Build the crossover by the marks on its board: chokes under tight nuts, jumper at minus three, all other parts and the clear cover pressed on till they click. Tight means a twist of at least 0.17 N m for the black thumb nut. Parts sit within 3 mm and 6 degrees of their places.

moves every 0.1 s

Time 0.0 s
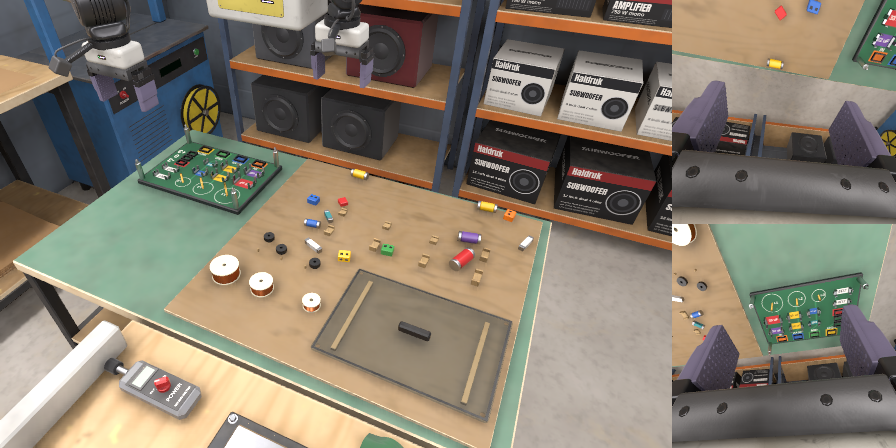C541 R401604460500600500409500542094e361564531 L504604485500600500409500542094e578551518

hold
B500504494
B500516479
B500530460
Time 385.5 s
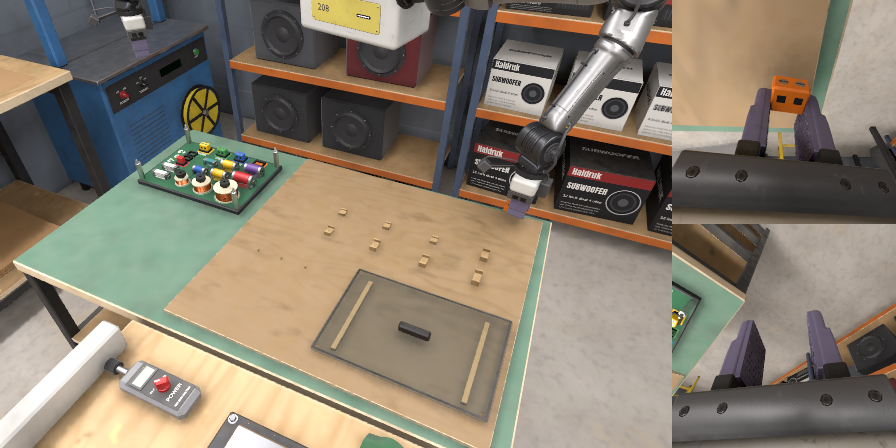C541 R358631592500600500458500591041e397569663 L606673463499600501557500582025e643559485

R531500453500516500500 L466461489504504506500e504488510
R536500449500518500500 L453465486506506508500e501501502
R539500448500519500500 L443474485507508510500
R540500448499520499500 L438482486508508510500
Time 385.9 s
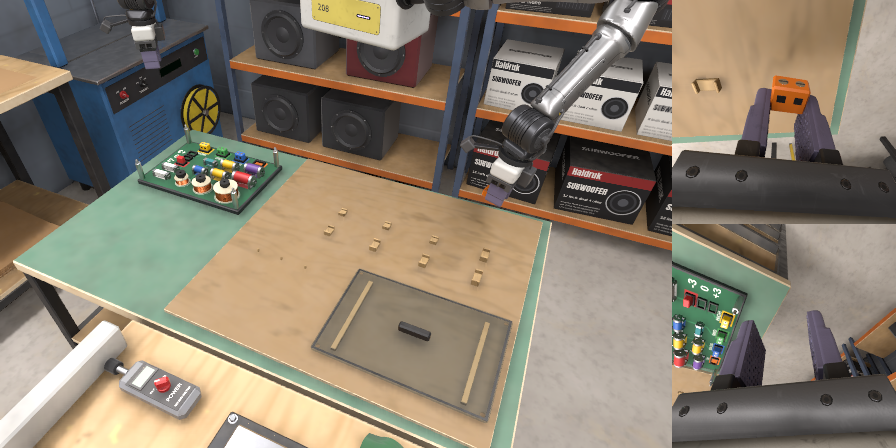C541 R372631574500600500478500598041e389570652 L590661458490599508562500578025e643558486

R541500449499520499500 L435489488509508510500
R542500449500520499500 L434493490509508509500
R544500450500520496500e476502449 L434495494508507509500
R546500451499520493500e479499448 L434496497508507509500
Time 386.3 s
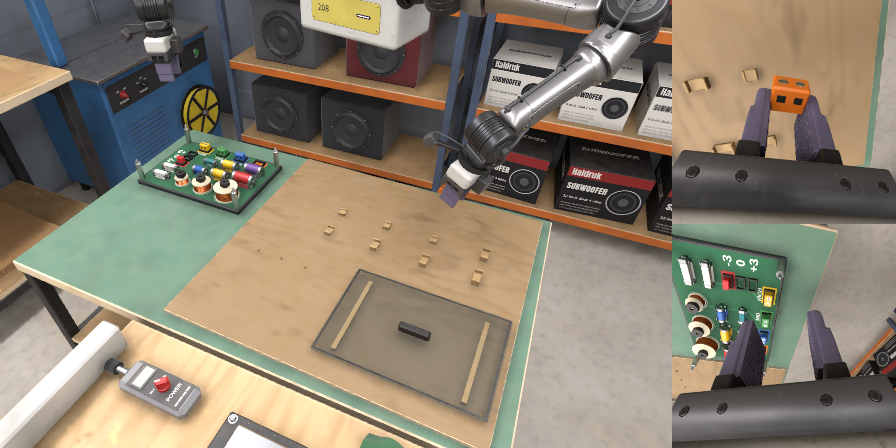C541 R392632551503600500510500599041e379572634 L560657453478595523572500570025e635569473

R547499452498520490500e483500449 L434496501509508509500
R548499453497519489500e487505452 L435496505510508508500
R549499454496520488500e491507452 L435495508510508508500
R550500454495520488500 L435495511510508508500
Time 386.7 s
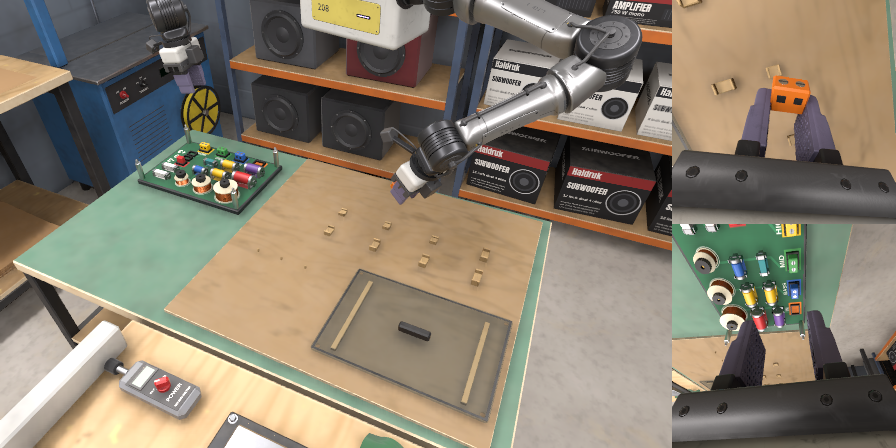C541 R409631534515599494534500594041e373573612 L536656455471589537578500562025e621581459

R551500454494520489500 L436495514510508508500
R551499455494520489500 L437495518510507507500e454524476
R552499456493520489500 L439495521510507507500e451521478
R552499457492520490500 L439495523511507507500
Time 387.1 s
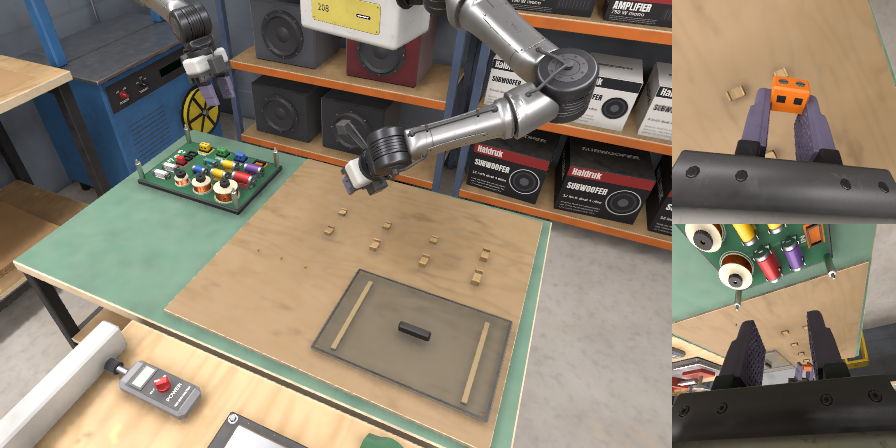C541 R431631516526595481559500581041e373578592 L510654461468579552585500553025e602591448

R553499458491519491500 L441495527511508506500
R554499459491519491500e512519450 L443495529510507506500
R554501460491520492500e517523448 L449495528509506505500
R553503461490520493500e522529449 L456496526508505504500
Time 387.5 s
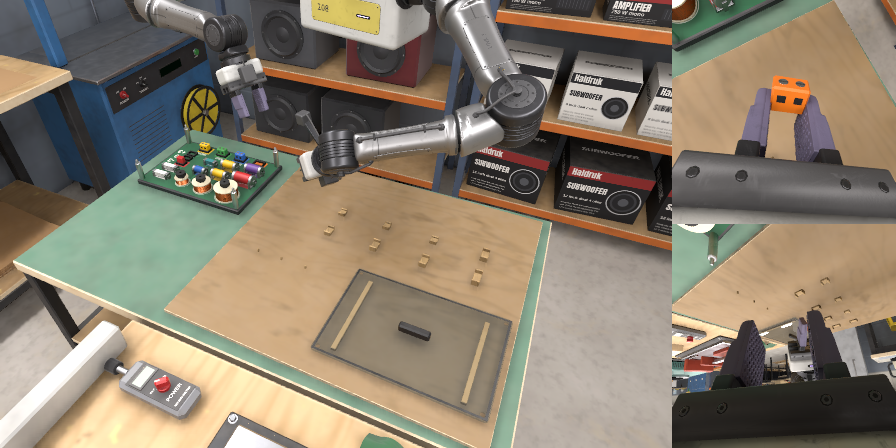C541 R456631498529587460581500559041e378586571 L484651473468566568590500543025e581600443

R549506465490518494500e525533455 L467497521507504503500
R542509471491516495500 L476498516505503502500
R530512479493512496500 L488499509
R518514487494509498500 L496499503
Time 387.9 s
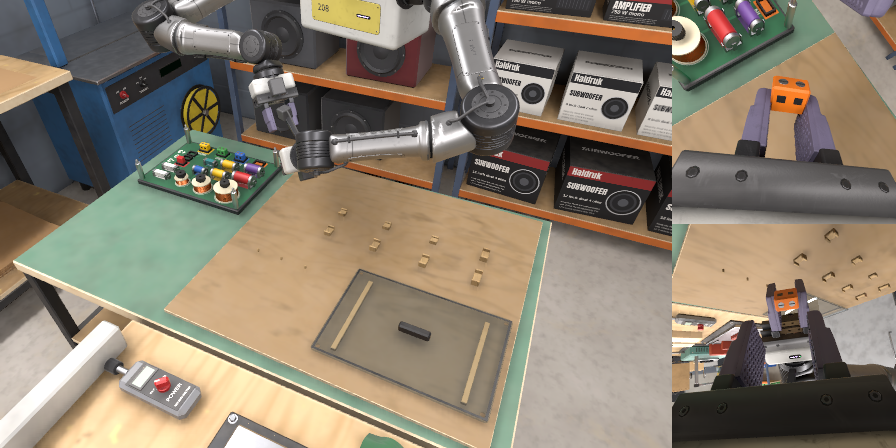C541 R472635487526580446591499542041e389599555 L476651479469562572592499540025e570605443

R507511494497505499500 L500500500500500501500
hold
hold
hold
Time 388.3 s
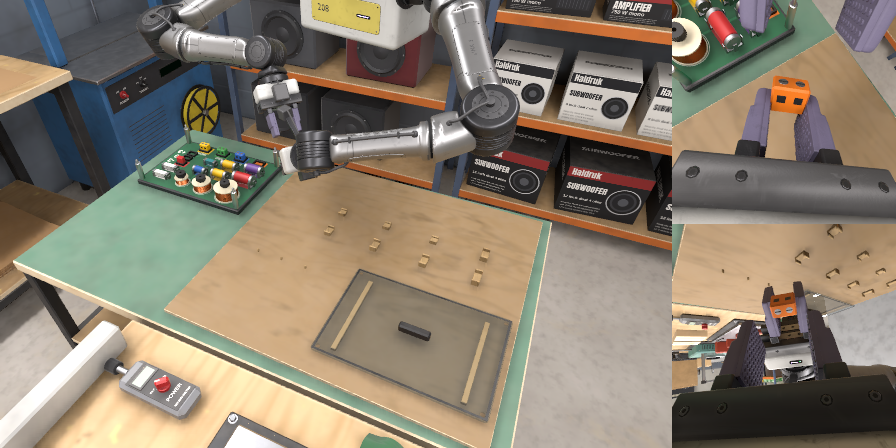C541 R473637487525579444592500540041e391603555 L476651479469561573592500539025e570605443

hold
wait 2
R501505496
R503511491
R505516488499500500500
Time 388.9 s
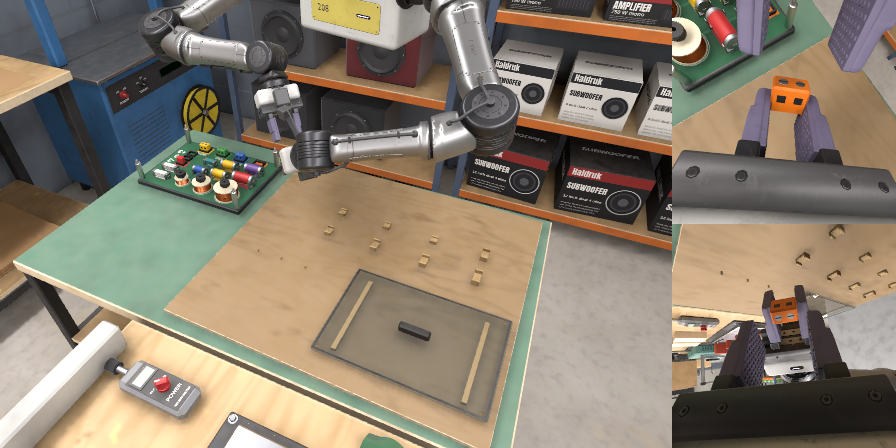C541 R473640484525579444592500540041e392604554 L476651479469561572592500539025e570605443

R505517487
R504514490
R504510493e505503494
R502506496
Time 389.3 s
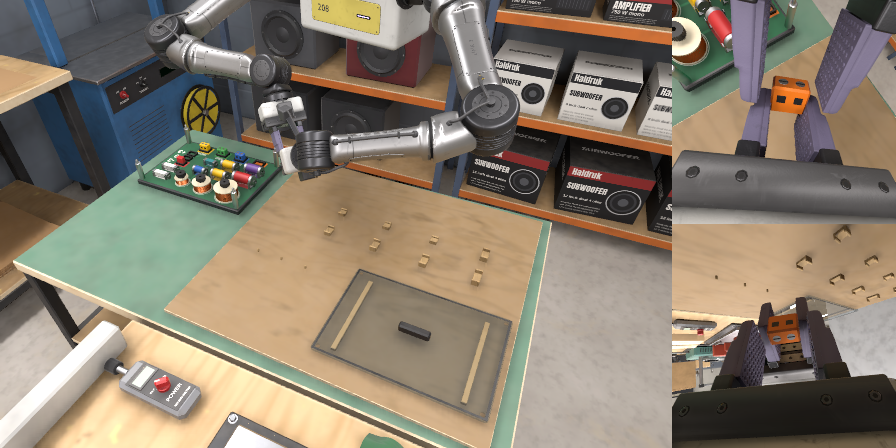C541 R475645480525579443592500540041e395607552 L476651479469561572592500539025e570605443

hold
hold
R500499500500500500460
hold
hold
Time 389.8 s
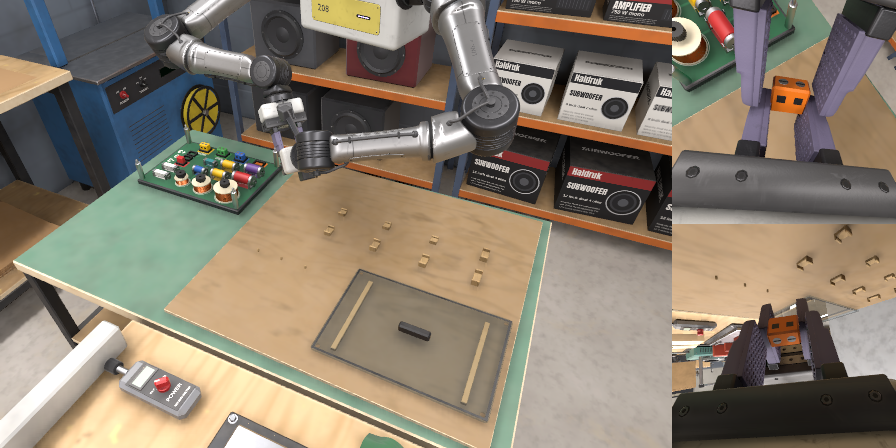C541 R475645480524579443592500540034e395607551 L476651479469561572592500539025e570605443

hold
hold
hold
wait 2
L500500500500500500513
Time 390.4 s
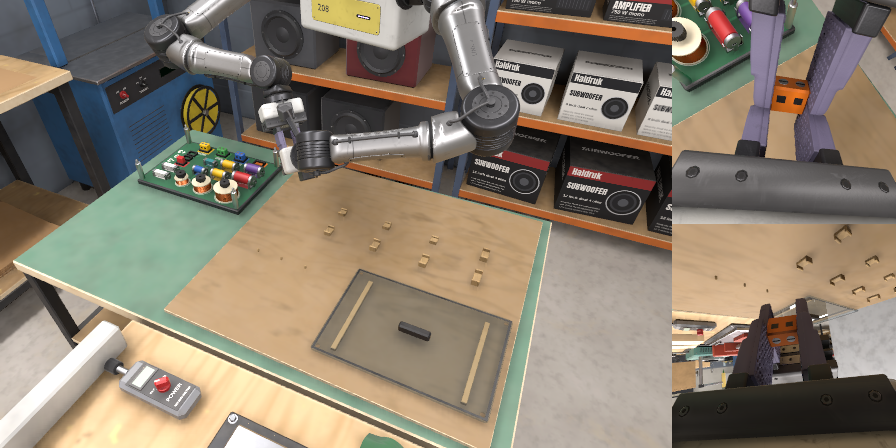C541 R475645480525579443592500540025e395607551 L476651479469561572592500540025e570605443

hold
hold
hold
hold
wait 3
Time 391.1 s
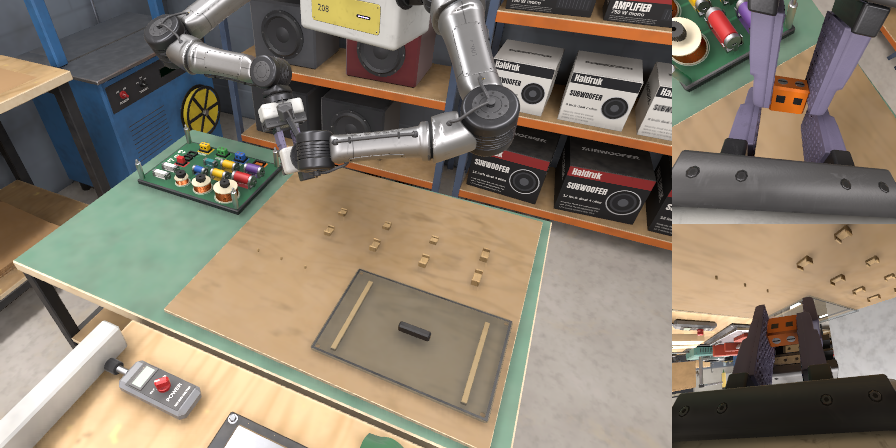C541 R475645480524579443592500540025e395607551 L476651479469561572592500540038e570605443

R498493506 L503494493
R494485513501501501500 L506488485
R488479523503504501500 L512482476
R481481531506507502500 L517480470e517482496
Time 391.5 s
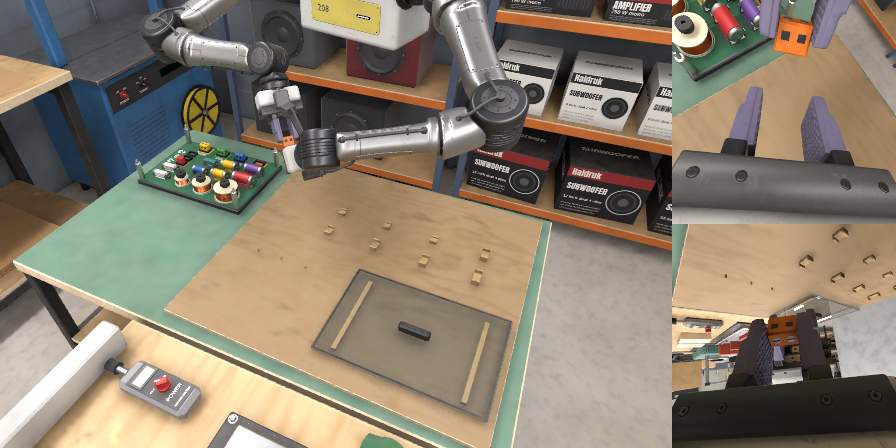C541 R472639487522580444593500536025e392605554 L479645472469561572592500540038e573603443

R472492542512515503500 L527481463
R464504549517522504500e485492524 L534484459
R462517552520526504500e486497527 L536490462
R462525551522526502500 L533493468
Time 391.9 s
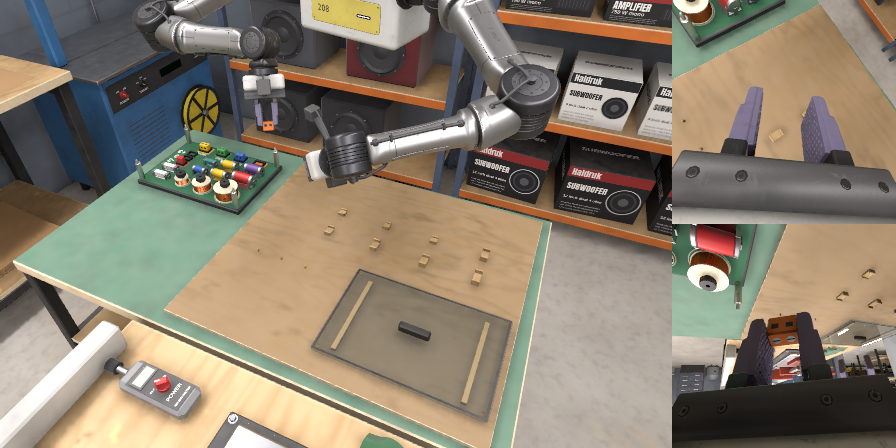C541 R459640504505590457599500511025e386601564 L491640458468561572592500540038e584596443

R467536545522527500500 L526496475
R473545539522526498500 L519498482
R482550528520524497500 L510499491
R489547518517521496500
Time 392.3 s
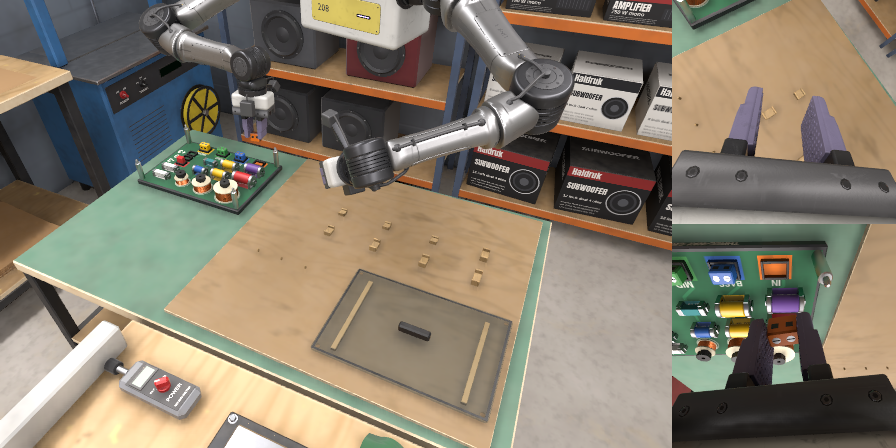C541 R447660520497599489596500472025e384608575 L500638450468561572592500540038e590594444

R495538509512517496500e507516504 L500500500
R499528505508512497500
R500515502504506499500 L500500500
R500505500502502499500
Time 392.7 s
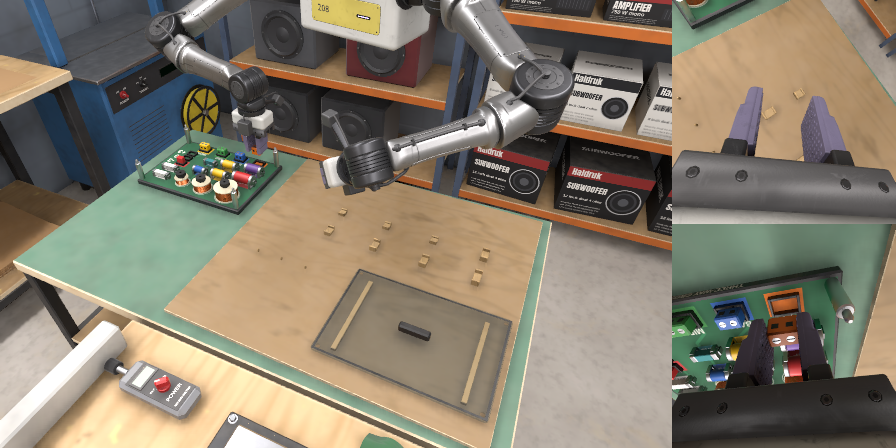C541 R447670522499600500591500458025e387613577 L500638450469561572592500539038e590594444

hold
R499499500500500500500
hold
R500500500
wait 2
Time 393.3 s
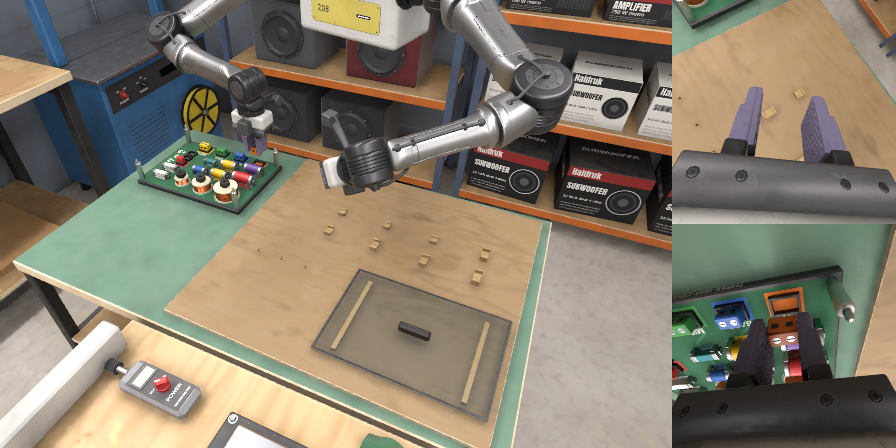C541 R447669522500600500591500458025e387613577 L500638450469561572592500540038e590594444

R500503500
R501507500
R501512500
R501514499
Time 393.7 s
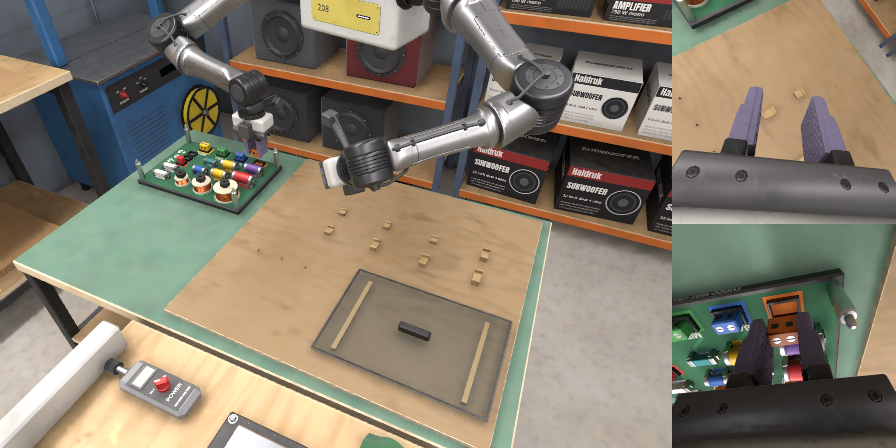C541 R447671522500600500591500458025e387615577 L500638450469561572592500540038e590594444

R500512499
R500509500
R500508501
R500507500
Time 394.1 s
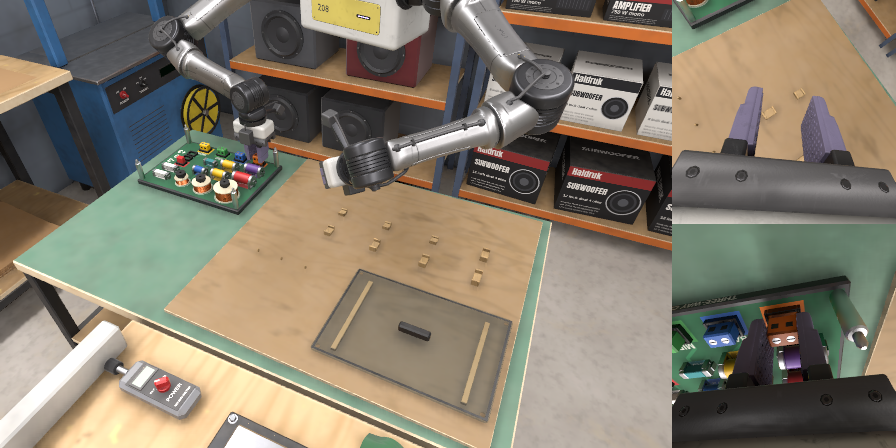C541 R447676522500600500591500458025e388617577 L500638450469561572592500540038e590594444

R500504500
hold
R500500500
hold
R500501500
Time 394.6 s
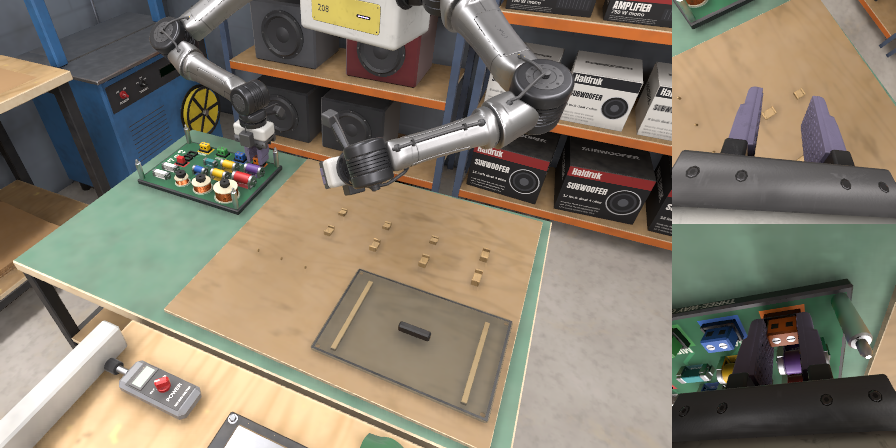C541 R447678522500600500591500458025e389617577 L500638450469561572592500540038e590594444

R500504500
R500507500
R500510500
R500513500
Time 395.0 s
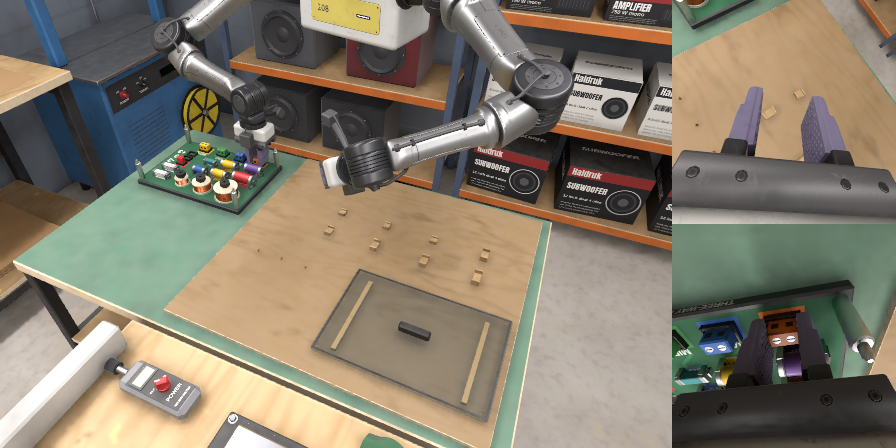C541 R447678522500600500591500458025e389617577 L500638450469561572592500540038e590594444

hold
hold
R500508500
R500504500
R500501500
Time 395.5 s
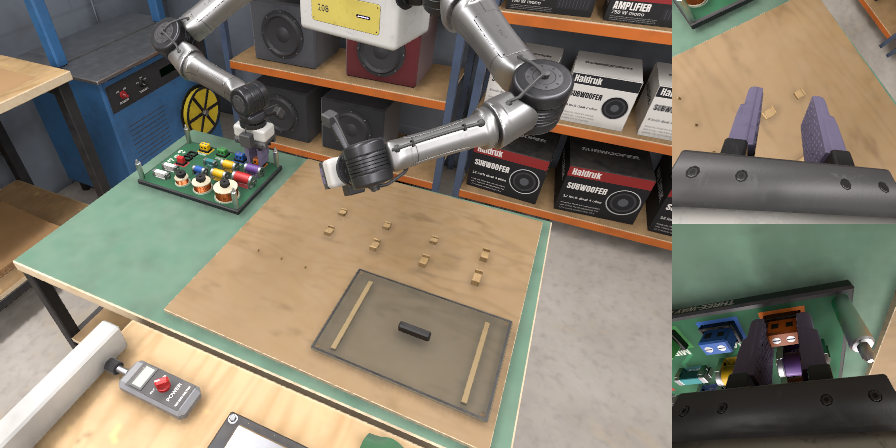C541 R447678522500600500591500458025e389618577 L500639450469561572592500540038e590594444

R500498500
hold
hold
R500498500501500500510
R500498500501500500507
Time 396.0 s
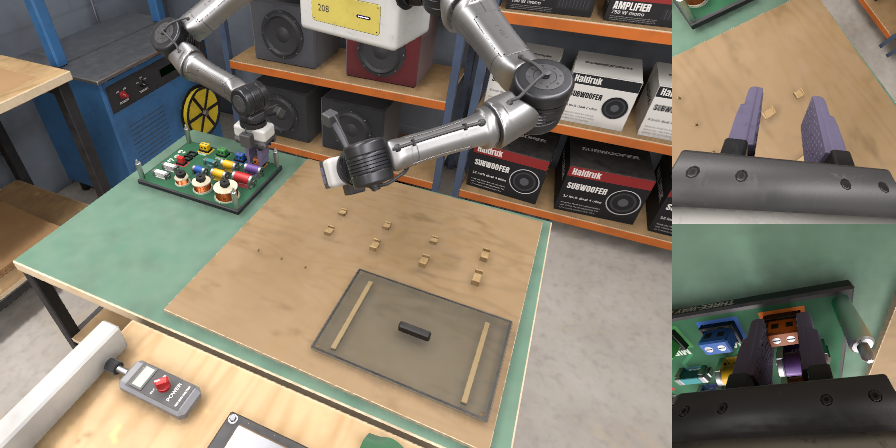C541 R447678522500600500591500458025e389618577 L500638450469561572592500540038e590594444

hold
hold
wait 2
R500500500
hold
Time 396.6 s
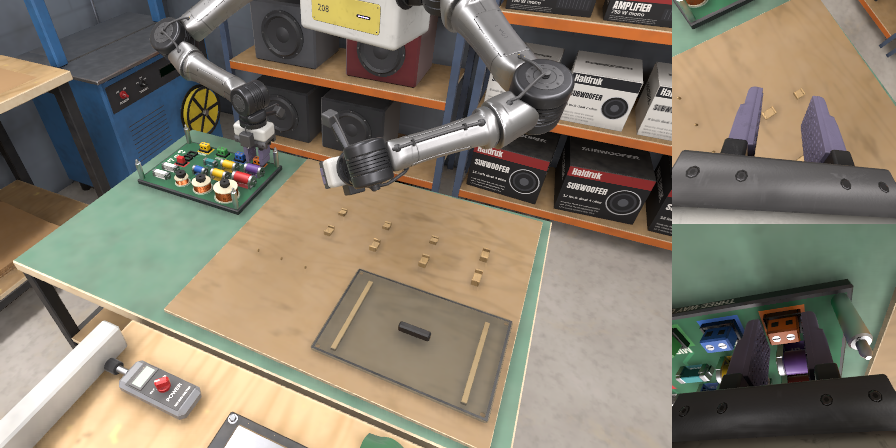C541 R447678522500600500591501458032e389617577 L500638450469561572592500540038e590594444

hold
R500491500 L504502492497498499492
R499480500 L509503482495496497500
R495468501e490482501 L514505470492493496500e510489500
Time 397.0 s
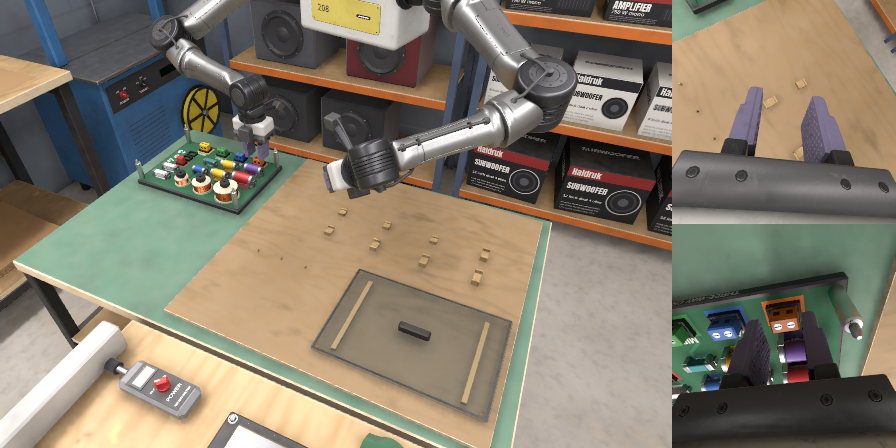C541 R447672522500600500591501458032e388616577 L502639446468565568590500543033e591593444

R489461504e486476505 L518506461489490495500
R476457509e481470516 L522508452487488493500
R465459514 L525509447486487491500
R456464519 L526509445485487490500
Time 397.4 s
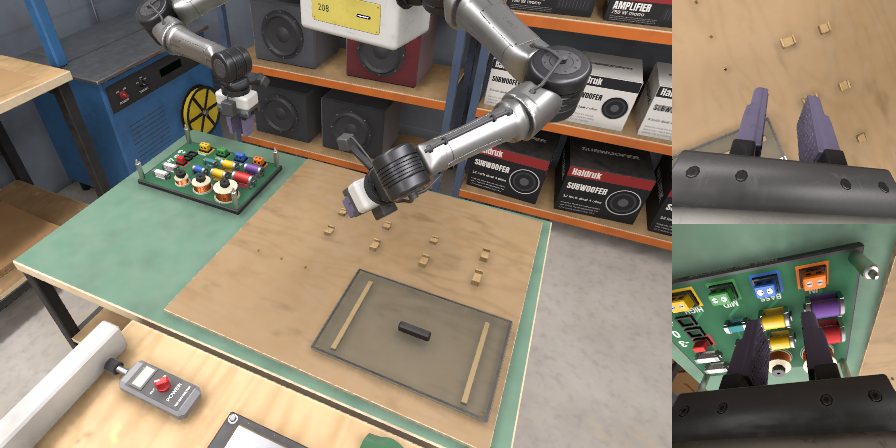C541 R436655526499600500591501458032e381604583 L512643426466580549582500558030e595588444

R452470523 L527509445485486489500
R451476528 L527510445486486489500
R451479531 L527511444487486488500
R453482535 L527515446487486487500e491495495
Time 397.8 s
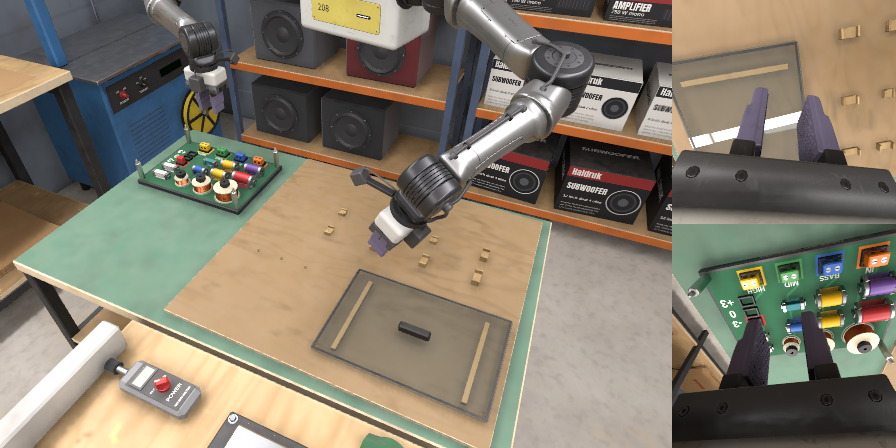C541 R416645537500600500591500458032e375592604 L523647403472592527569499573030e596586444

R455483538 L527519448488487487500
R458484541 L526528451488486486500
R460483543 L522536457489486486500
R462483546500500500500 L517541468490488486500
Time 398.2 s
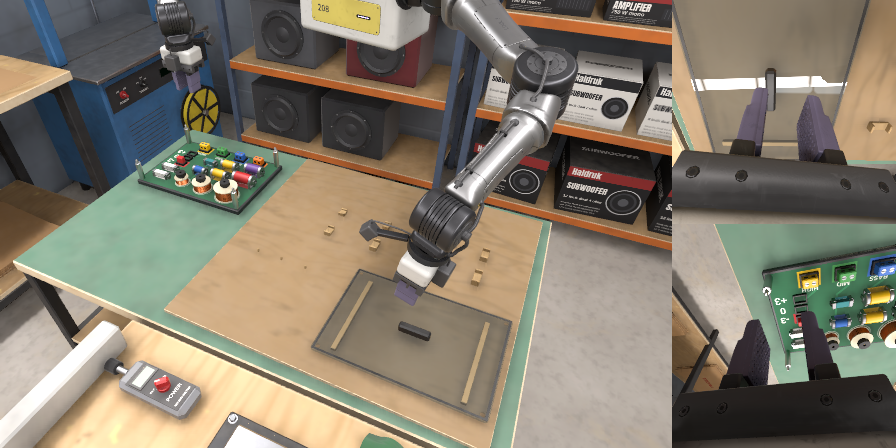C541 R398638554500600500591500458032e378581629 L533659384487599508553500585030e589588442

R466484548 L511540479492490488500
R472486546 L506535490494492490500
R477488541 L503527495496494493500
R483491532 L501515498497496496500
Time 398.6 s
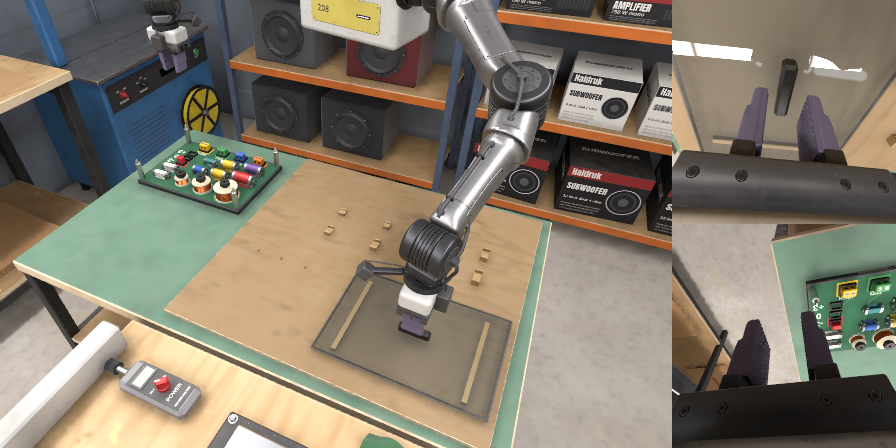C541 R387633572500600500591500458032e387570650 L536672380499600501544500590030e581594441

R489493523
R495496512
R498499504
L499500500
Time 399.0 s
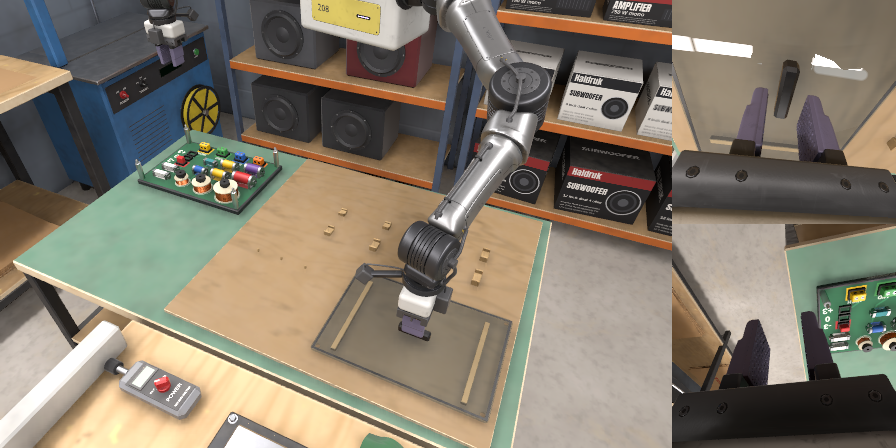C541 R385631576500600500591500458032e391567656 L536672380500600500543500590030e580594441

hold
hold
L500505501
L500510501501501500500
L500514501
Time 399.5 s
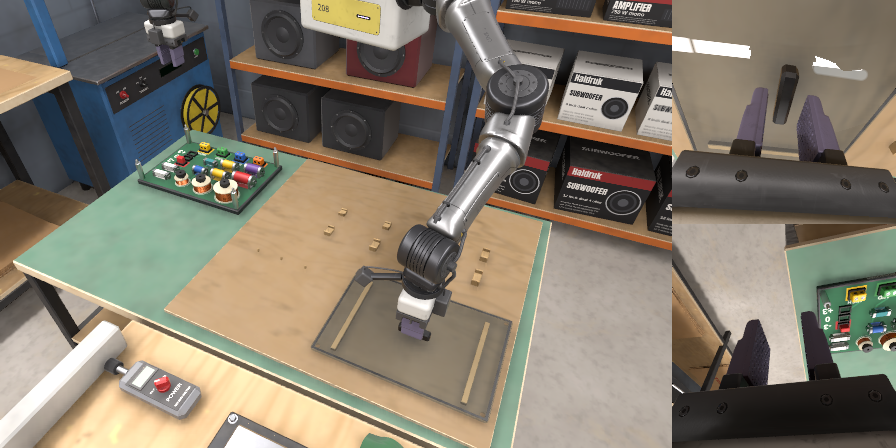C541 R385631576500600500591500458032e391567656 L536675380500600501544500590030e580595441

L500515500500500500500
L500513500
L500509500e494502500
L500505500
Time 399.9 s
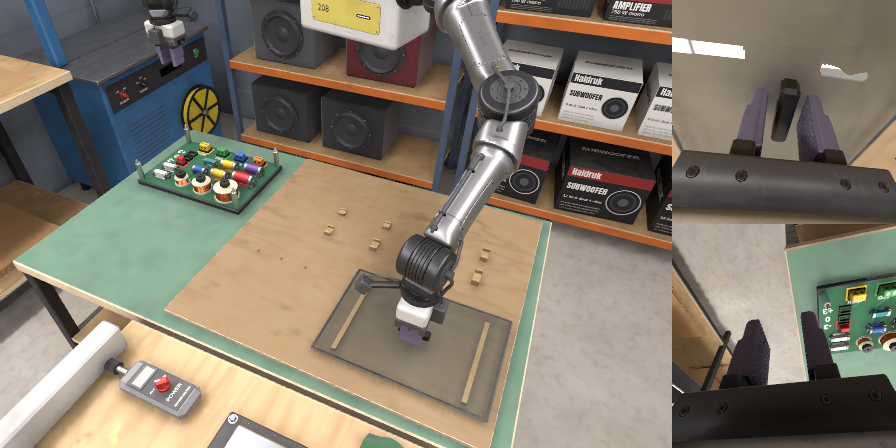C541 R385631576500600500591500458032e391567655 L536679380500600500544500590030e577598442

R500500500
hold
L500500500500500500470
L500499500
hold
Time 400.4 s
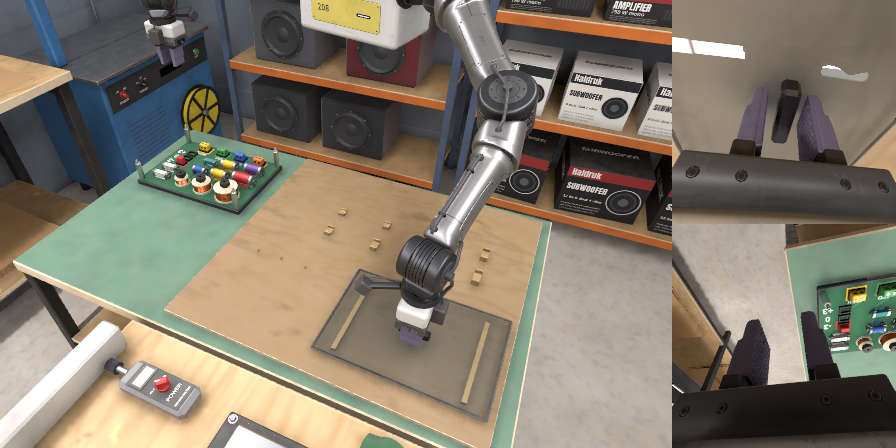C541 R385631576500600500591500458032e391567655 L536680380500600500544500590030e577598442

hold
hold
hold
hold
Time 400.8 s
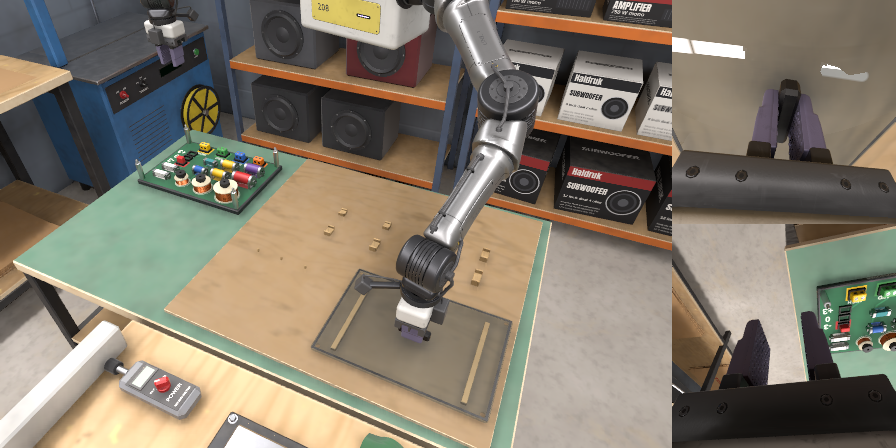C541 R385631576500600500591500458032e391567655 L536680380500600500544500590014e577598442

hold
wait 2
L500490500
L499479501
L494466505
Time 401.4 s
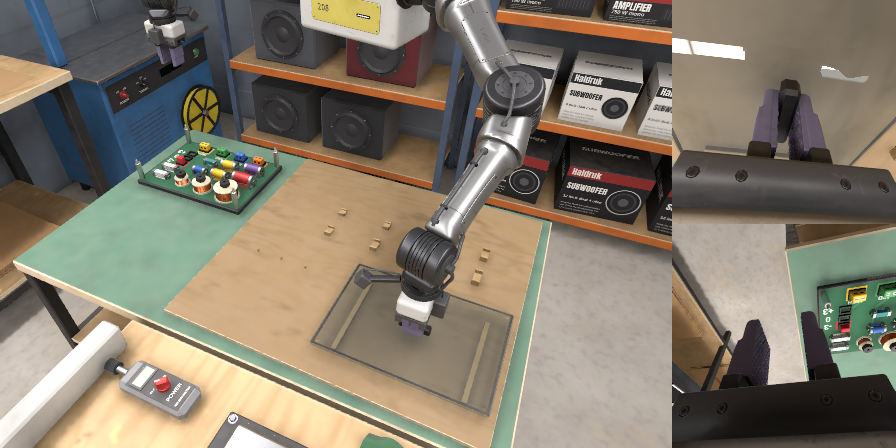C541 R385631576500600500591500458032e391567655 L536676381500600500544500590014e579596441

L487460513
L475463526
L465472538e509484498
L458482546e501491498
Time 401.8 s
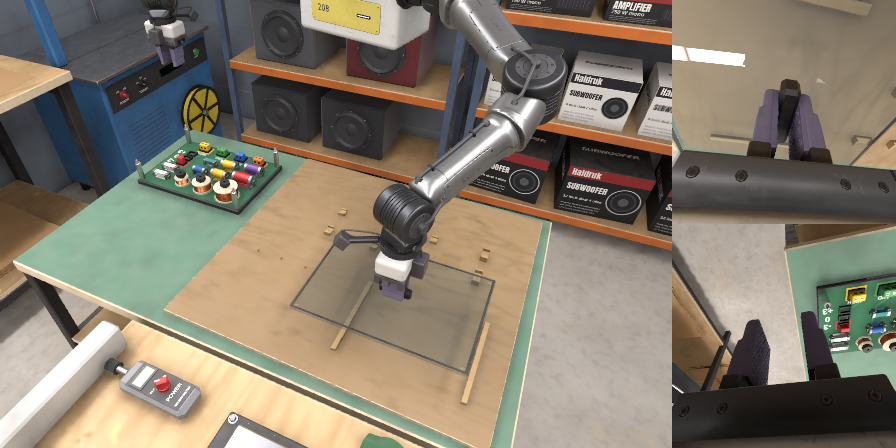C541 R385632576500600500591500458032e391567655 L525661393500600500544500590014e585588441

L457490548e495496498
L456495549e487501497
L455498549e481503496
L455499550e477504496
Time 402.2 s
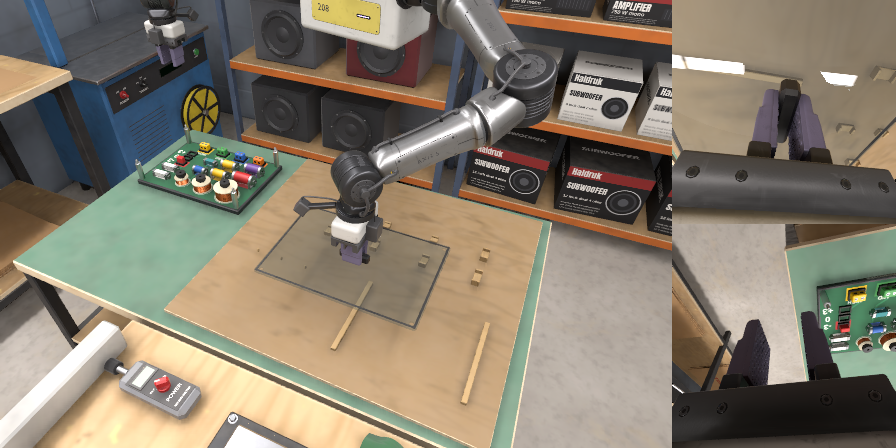C541 R385631576500600500591500458032e391567655 L507660412500600500544500590014e581588440

L456500550
L456499549
L457499549
L457499548
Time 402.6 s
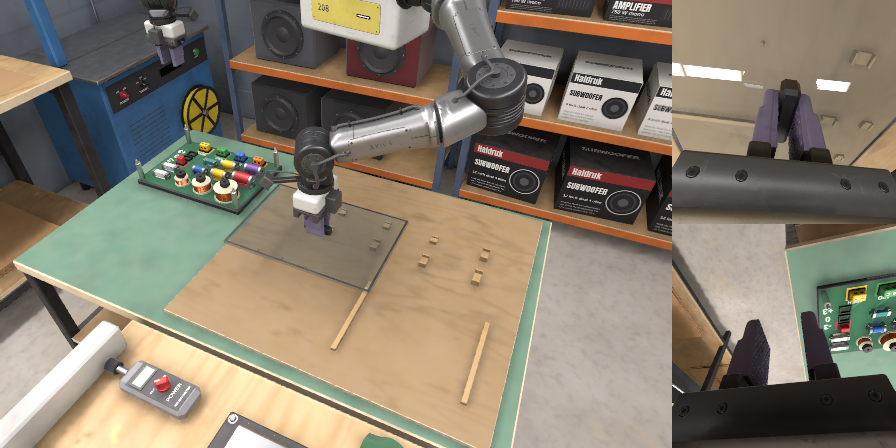C541 R385631576500600500591500458032e391567655 L489660432500600500544500590014e569591438

L456499548500499500500e460508501
L456499549e456508503
L456498549e455507505
L457499549e454508508
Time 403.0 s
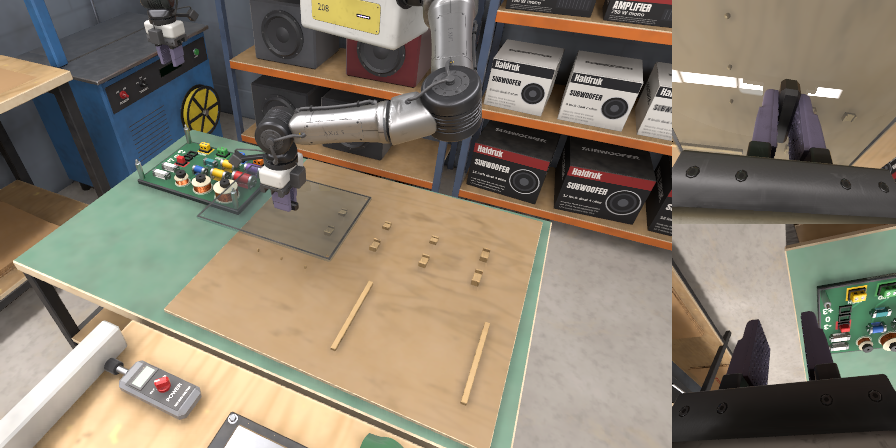C541 R385631576500600500591500458032e391567655 L473660450501600500543500591014e551595439

L457499548e452508511
L456499548e451510515
L456499549e450508518
L457499549501500501500e450507521
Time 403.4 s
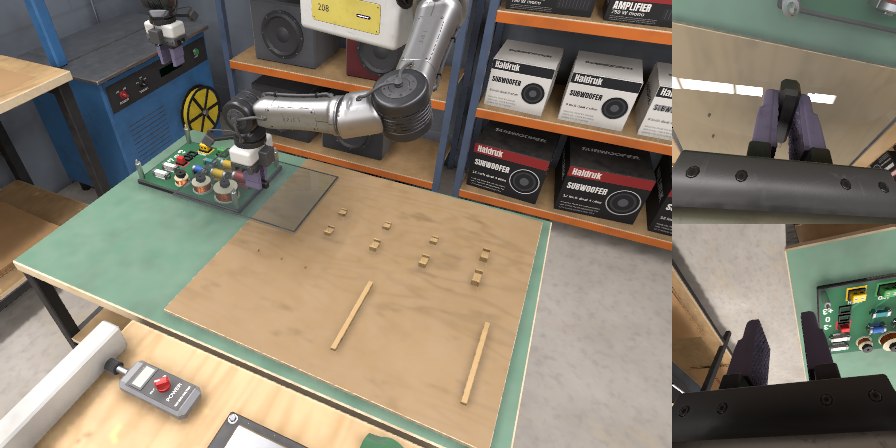C541 R385631576500600500591500458032e391567655 L452660472501600500543500591014e531598445

L457499549e451505524
L457499548
L457499549
L457499549
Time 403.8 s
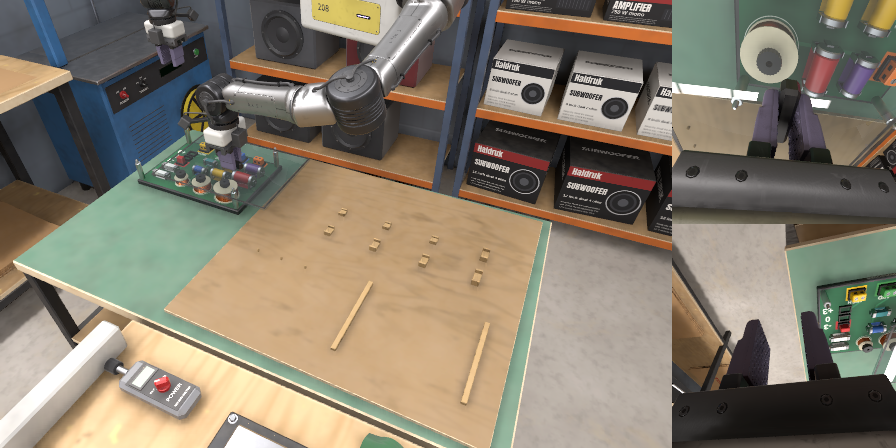C541 R385631576500600500591500458032e391567655 L435660492500600501542499591014e510601456

L457499548
L461498544
L466498539
L474499529e473497530
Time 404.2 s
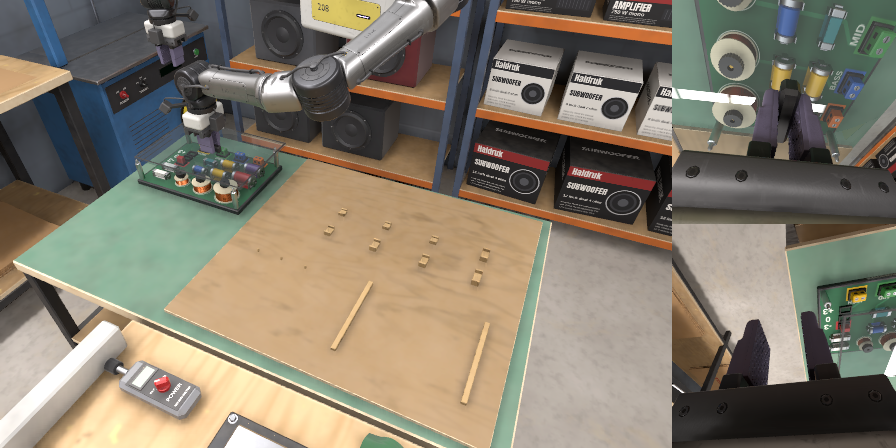C541 R385631576500600500591500458032e391567655 L419660509500600501542499591014e493602472

L481499521e481496522
L490499510
hold
L500499499
